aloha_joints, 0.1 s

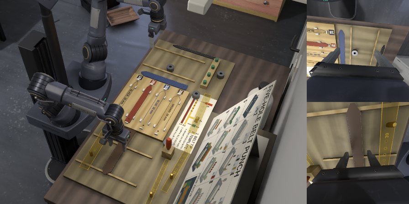R joints 11 18 13 86 -25 78 -82, 470 -292 72, 1 0 -100, -100 1 -1, 57. L joints -31 3 -27 82 -19 97 2, 384 301 198, 0 0 -100, 0 100 0, 110. Torso joints 583. Base. Camera 1013 -1100 1524, -27 58 -77, 91 42 1
[-0.537, 0.046, -0.469, 1.423, -0.331, 1.696, 0.029, 1.00, 0.185, 0.317, 0.224, 1.494, -0.428, 1.361, -1.438, 0.52, 0.583, 0.000, 0.000, 0.000]

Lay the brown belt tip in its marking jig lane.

[-0.537, 0.046, -0.469, 1.423, -0.331, 1.696, 0.029, 1.00, 0.187, 0.324, 0.223, 1.503, -0.431, 1.346, -1.443, 0.52, 0.583, 0.000, 0.000, 0.000]
